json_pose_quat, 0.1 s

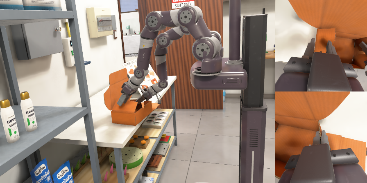R 542 -136 825, 80 23 -55, 26 -96 -2, 6. L 535 98 913, 61 -8 -79, -15 -99 -2, 39. Base. Camera -29 1336 1339, 34 -90 -27, -94 -33 -9
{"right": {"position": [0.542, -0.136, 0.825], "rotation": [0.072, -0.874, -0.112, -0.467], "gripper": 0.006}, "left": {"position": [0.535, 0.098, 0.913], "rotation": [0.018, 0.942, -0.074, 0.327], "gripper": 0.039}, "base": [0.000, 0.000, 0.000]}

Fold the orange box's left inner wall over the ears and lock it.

{"right": {"position": [0.542, -0.135, 0.818], "rotation": [0.069, -0.867, -0.121, -0.479], "gripper": 0.000}, "left": {"position": [0.541, 0.094, 0.892], "rotation": [0.018, 0.948, -0.070, 0.310], "gripper": 0.072}}
